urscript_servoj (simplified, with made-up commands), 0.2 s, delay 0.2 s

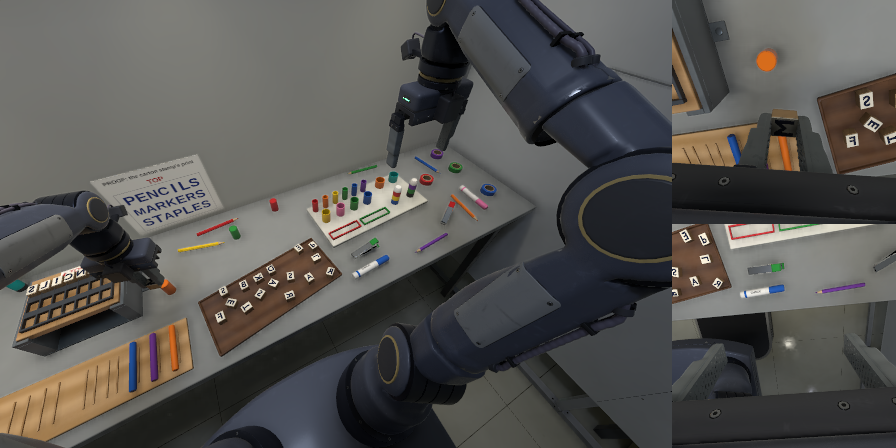R joints 27 -3 23 73 -19 107 -11, 336 -365 377, 0 0 -100, 0 -100 0, 110. L joints -14 25 -11 93 -17 64 -2, 476 213 131, 0 0 -100, -24 -97 0, 23. Torso joints 437. Base. Camera 41 -36 648, 58 -30 -76, -46 -89 0
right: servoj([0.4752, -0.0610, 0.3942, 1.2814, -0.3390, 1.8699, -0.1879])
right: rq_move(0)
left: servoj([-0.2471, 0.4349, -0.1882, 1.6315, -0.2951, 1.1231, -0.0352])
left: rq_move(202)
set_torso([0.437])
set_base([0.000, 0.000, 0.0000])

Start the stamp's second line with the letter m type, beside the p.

left: servoj([-0.0334, 0.4971, -0.0603, 1.4106, -0.3409, 1.2429, -0.8763])
left: rq_move(255)
